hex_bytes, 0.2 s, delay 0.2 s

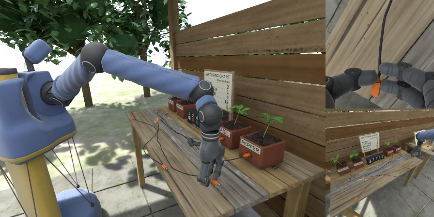R 146 469 568, 0 100 1, 61 -1 79, 3, tips 0 -15 158, 15 8 159, -15 12 160. Base. Camera 524, -2 29 96, 100 7 0

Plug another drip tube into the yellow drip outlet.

7CBA3C7908097FD6CEFFF800800800800800800800800800800800800
